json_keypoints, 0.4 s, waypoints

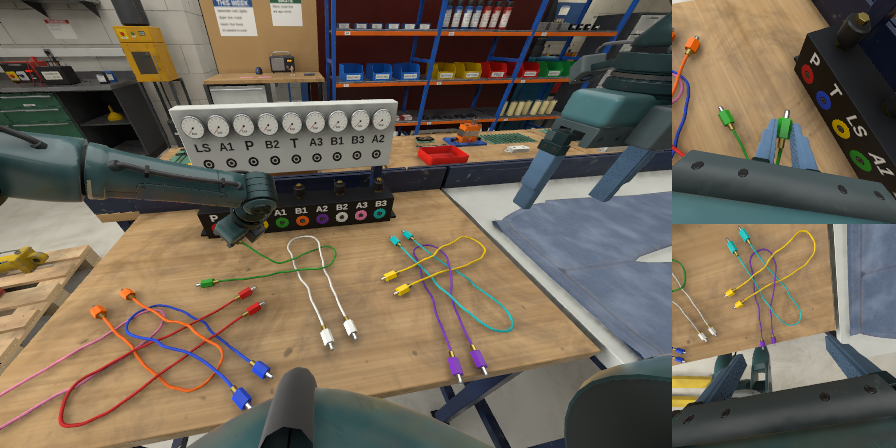R 324 -355 296, 0 0 -100, 0 -100 0, 110. L 549 171 81, 38 47 -80, 78 -62 1, 18. Base. Camera 114 -13 455, 77 -11 -63, -15 -99 0
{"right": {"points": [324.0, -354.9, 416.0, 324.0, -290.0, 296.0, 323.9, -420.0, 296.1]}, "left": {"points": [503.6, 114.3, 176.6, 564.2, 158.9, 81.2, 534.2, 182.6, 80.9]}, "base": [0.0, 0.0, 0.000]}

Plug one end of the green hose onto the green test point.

{"right": {"points": [323.9, -355.0, 416.0, 323.9, -290.0, 296.0, 323.8, -420.0, 296.0]}, "left": {"points": [488.8, 83.7, 178.5, 559.9, 99.9, 82.7, 552.5, 118.8, 82.5]}}
